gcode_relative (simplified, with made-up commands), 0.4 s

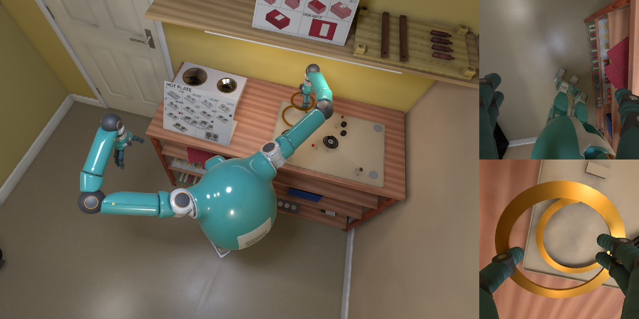R 325 -697 993, -3 1 -100, -88 47 3, 84, tips 0 -50 145, 12 51 147, -12 51 147. L 358 320 1198, 0 0 -100, 47 -88 0, 126, tips 0 75 145, 12 -74 147, -12 -74 147. Base. Camera -398 248 2313, 38 -27 -89, -52 -85 3

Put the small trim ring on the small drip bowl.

T1 G91 G1 X67.3 Y41.1 Z-0.4 A0.0 B-0.1 C-4.7 S125.5
T1 M100 (thumb) 0.0 -1.1 -0.4
T1 M100 (index) 0.0 2.4 -0.4
T1 M100 (middle) 0.0 1.3 -0.2
